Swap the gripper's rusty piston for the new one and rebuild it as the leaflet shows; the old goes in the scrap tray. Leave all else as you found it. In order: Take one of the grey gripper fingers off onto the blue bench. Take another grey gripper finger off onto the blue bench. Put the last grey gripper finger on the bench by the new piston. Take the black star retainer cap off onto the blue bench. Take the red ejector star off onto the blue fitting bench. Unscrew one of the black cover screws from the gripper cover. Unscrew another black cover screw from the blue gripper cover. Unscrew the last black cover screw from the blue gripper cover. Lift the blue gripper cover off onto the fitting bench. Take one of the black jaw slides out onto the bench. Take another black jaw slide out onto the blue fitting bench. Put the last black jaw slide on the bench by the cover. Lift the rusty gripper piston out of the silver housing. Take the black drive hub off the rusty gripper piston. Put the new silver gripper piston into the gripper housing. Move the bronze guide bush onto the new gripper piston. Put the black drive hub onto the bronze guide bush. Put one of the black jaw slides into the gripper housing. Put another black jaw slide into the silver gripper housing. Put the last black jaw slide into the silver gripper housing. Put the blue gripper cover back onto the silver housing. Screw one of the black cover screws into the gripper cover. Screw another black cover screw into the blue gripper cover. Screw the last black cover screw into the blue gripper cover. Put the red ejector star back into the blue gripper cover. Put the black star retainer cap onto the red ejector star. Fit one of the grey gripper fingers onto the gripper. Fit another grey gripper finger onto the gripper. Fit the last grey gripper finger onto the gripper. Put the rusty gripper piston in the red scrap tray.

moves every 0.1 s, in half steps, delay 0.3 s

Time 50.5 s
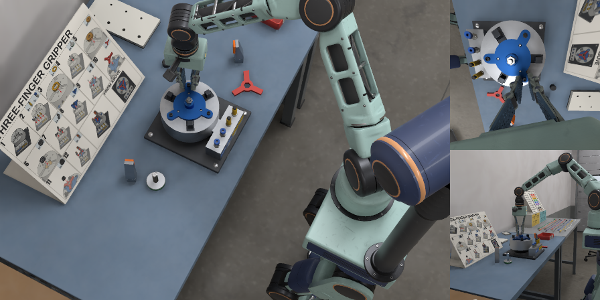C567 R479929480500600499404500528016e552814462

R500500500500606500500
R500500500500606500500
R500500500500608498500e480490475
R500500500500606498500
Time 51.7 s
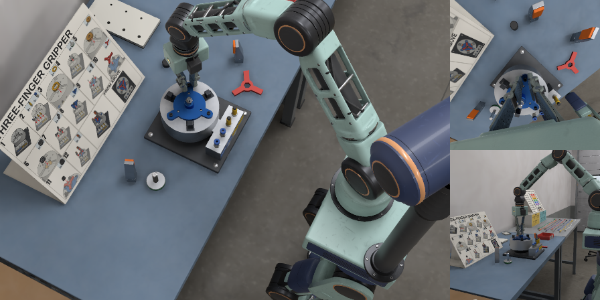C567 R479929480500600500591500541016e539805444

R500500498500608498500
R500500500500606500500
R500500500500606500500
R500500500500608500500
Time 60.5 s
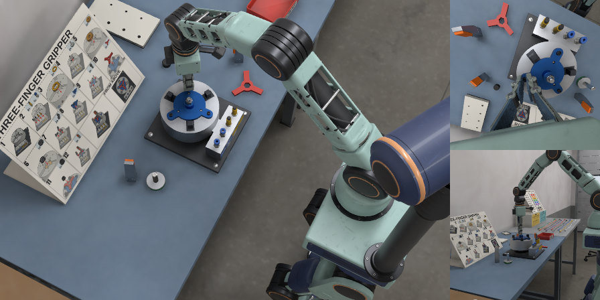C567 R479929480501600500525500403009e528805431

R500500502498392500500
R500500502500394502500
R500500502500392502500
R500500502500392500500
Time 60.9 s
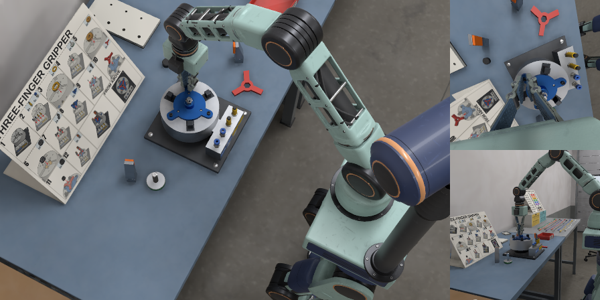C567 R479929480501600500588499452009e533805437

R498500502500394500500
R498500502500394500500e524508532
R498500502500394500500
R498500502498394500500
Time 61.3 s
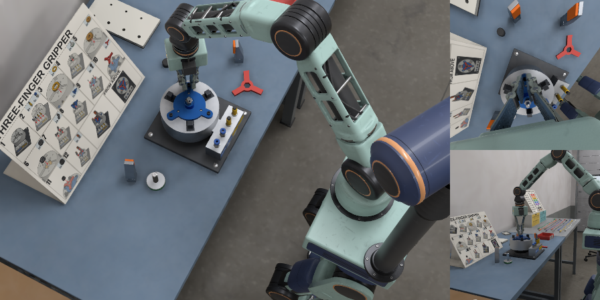C567 R479929480501600500596499530009e537805442

R498500502500392500500
R498500502500392502500
R498500502500394502500
R498500500500394500500
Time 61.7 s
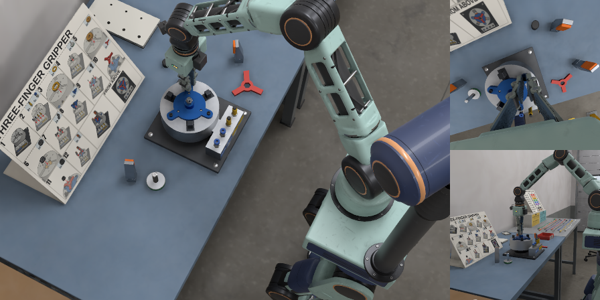C567 R479929480501600500545500589009e542807449

R498500500500392500500e522516533
R498500500498392500500
R498500500498394500500
R498500500500394500500
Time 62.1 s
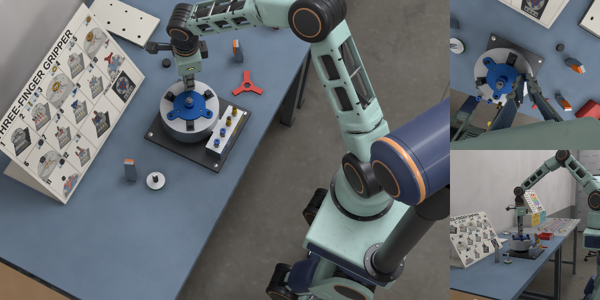C567 R479929480501600500467500594009e546809454

R498500500500392502500
R498500500498392502500
R498500500498392500500e522526531
R500500500500390500500
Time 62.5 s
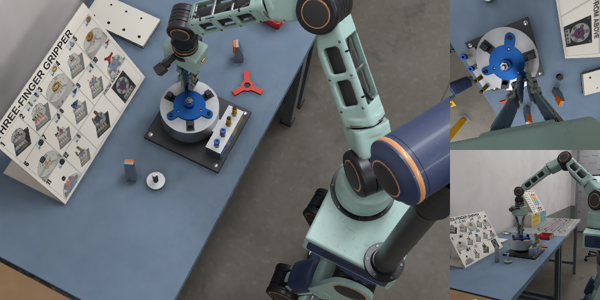C567 R479929480501600500409501541009e550812460

R500500500500408500515
R500500500500450500507
hold
hold
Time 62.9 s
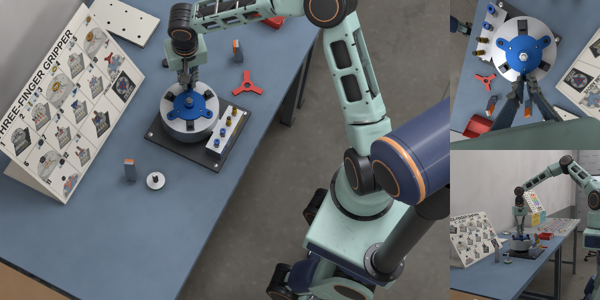C567 R479929480501600500407501464009e555817466

R500500498498518500500
R500500500500558500500
R500500500500594500500e489482481
R500500498500606500500
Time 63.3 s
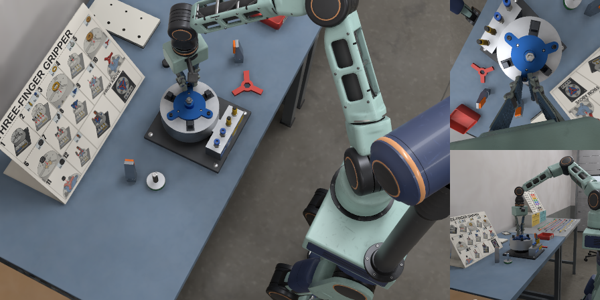C567 R479929480501600500412501453016e556818468

R500500500500608500500
R500500500500606500500
R500500500500608500500
R500500500500608500500
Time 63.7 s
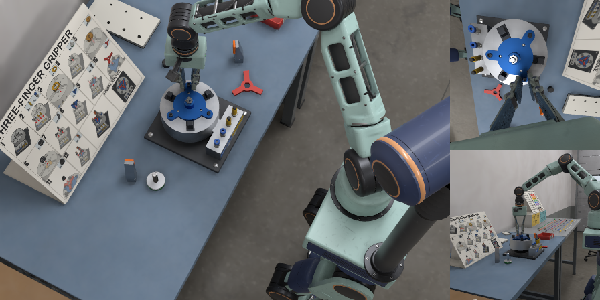C567 R479929480501600500402501519016e553815464

R500500500500606500500e482484475
R500500500502606500500
R500500500500606500500
R500498500500608500500
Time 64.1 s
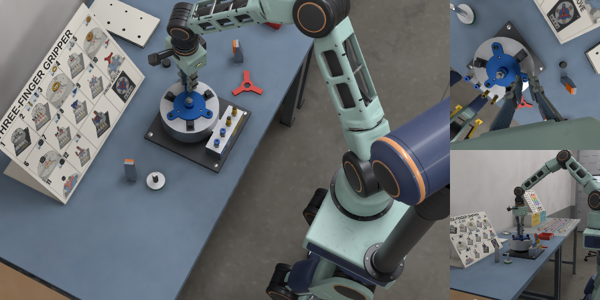C567 R479929480500600499446501584016e549811457

R500498500500606498500e480490477
R500500500500606500500
R500500500500608500500
R500500500500608500500
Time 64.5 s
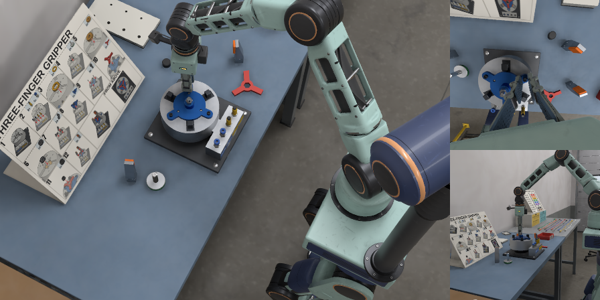C567 R479929480500600500522500597016e544807451

R500500500500608500500
R500500500500608500500
R500500500500606500500
R500500500500606500500
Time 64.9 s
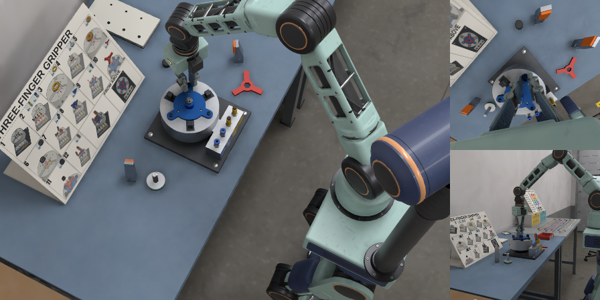C567 R479929480500600500586500551016e540805446

R500500500500606498500e482500477
R500500498500606498500
R500500500500608500500
R500500500502608500500
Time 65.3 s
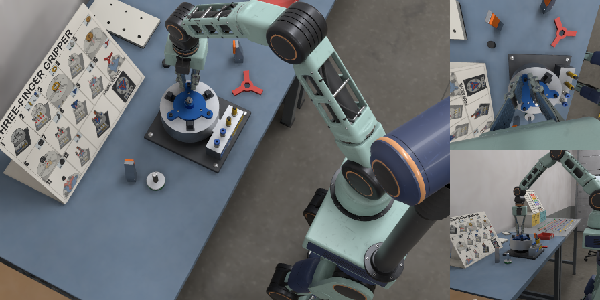C567 R479929480500600500596500473016e535804440

R500500500500606500500
R498500498500608500500
R500500500500590500500
R500500500500548500500
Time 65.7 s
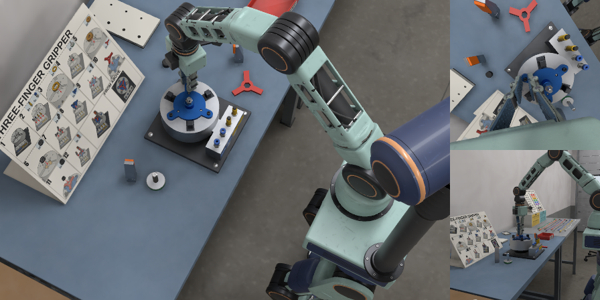C567 R479929480501600500547500412016e531804434

hold
hold
hold
R500500500500500500484
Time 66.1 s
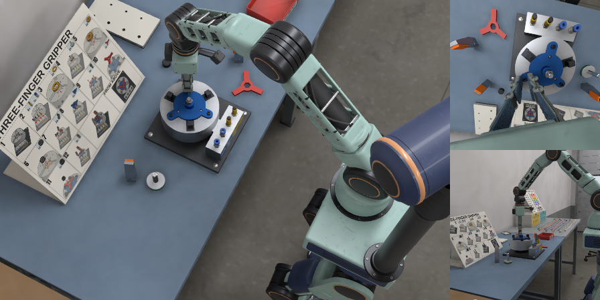C567 R479929480500600500497500400016e528805430

hold
hold
hold
R500500500500482500500
R500500500500440500500e513498517
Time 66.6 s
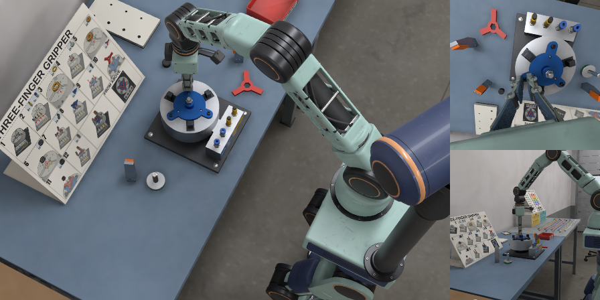C567 R479929480500600500497500400010e528805430

R500500500500406500500
R500500500500392500500
R500500500500390500500
R500500502500392500500e526498530
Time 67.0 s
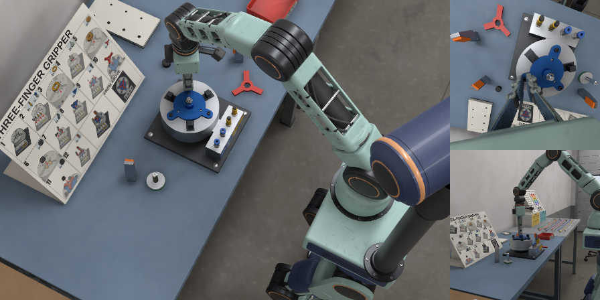C567 R479929480501600500517500401009e529805431

R500500502500390500500
R500500502498392500500
R500500502498392500500
R500500502500392502500
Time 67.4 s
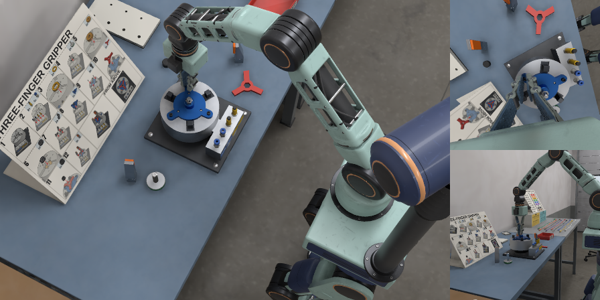C567 R479929480501600500583499445009e533804437

R498500502500390502500
R498500502500390500500
R498500502500388500500e524510532
R498500502500390500500
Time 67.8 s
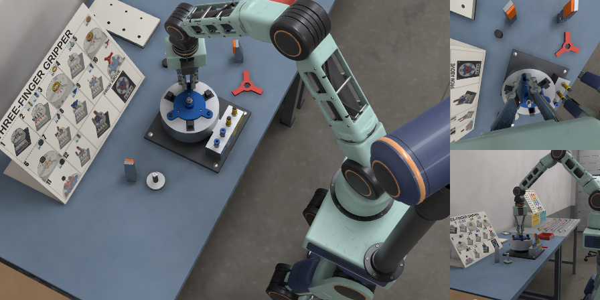C567 R479929480501600500597499523009e538805443

R498500502498390500500
R498500502498392500500
R498500500500390502500
R498500500500388502500
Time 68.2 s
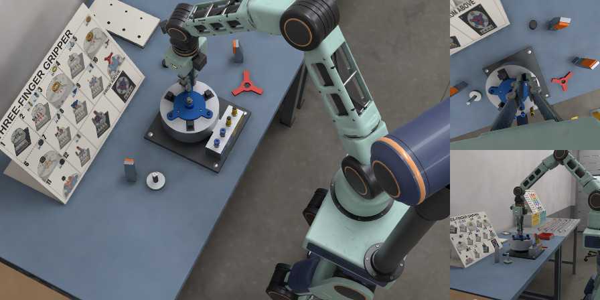C567 R479929480501600500549499587009e542806449

R498500500500388500500e524518534
R498500500498390500500
R498500500498390500500
R498500500498390502500
